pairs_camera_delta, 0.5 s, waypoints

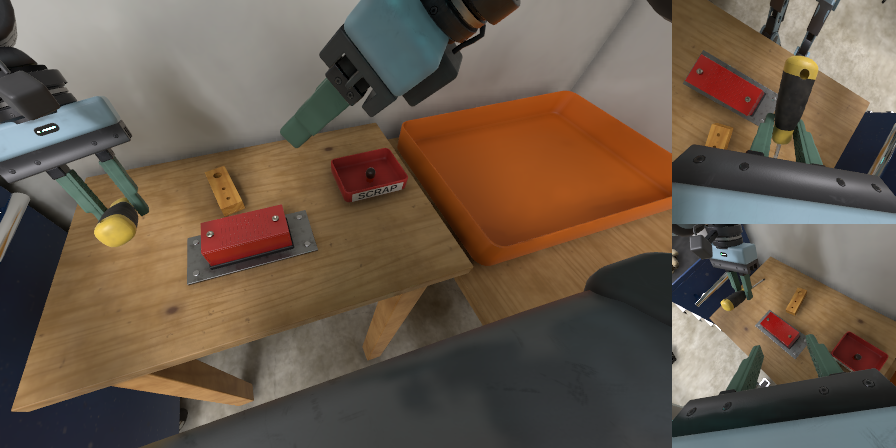R -19 -103 245, -62 24 75, 38 -75 55, 60. L -265 -15 339, 24 79 56, -81 48 -33, 27. Base. Camera 399, 0 -59 -81

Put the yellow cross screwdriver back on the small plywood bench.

R: position x=+0 y=+0 z=+0 | L: position x=-101 y=+40 z=+24 rotation rx=+17.9 ry=+9.8 rz=+25.9 grip=-26 | base forward=+0 left=+0 turn_left=+0.0
